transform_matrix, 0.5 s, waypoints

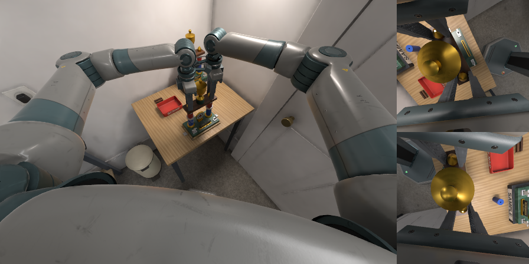R 665 41 219, 0 0 -100, 90 43 0, 34. L 570 137 218, 0 0 -100, -90 -43 0, 34. Base. Camera 124 13 730, 50 9 -86, 17 -99 0
right matrix: -0.427 0.904 -0.002 0.665 0.904 0.427 -0.002 0.041 -0.001 -0.003 -1.000 0.219; gripper: 0.034
left matrix: 0.427 -0.904 -0.003 0.570 -0.904 -0.427 0.001 0.137 -0.002 0.002 -1.000 0.218; gripper: 0.034
base: 0.000 0.000 0.000

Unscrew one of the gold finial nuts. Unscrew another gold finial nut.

right matrix: -0.206 0.978 -0.004 0.665 0.978 0.206 -0.003 0.041 -0.002 -0.004 -1.000 0.219; gripper: 0.000
left matrix: 0.213 -0.977 0.002 0.570 -0.977 -0.213 0.002 0.136 -0.002 -0.002 -1.000 0.219; gripper: 0.000
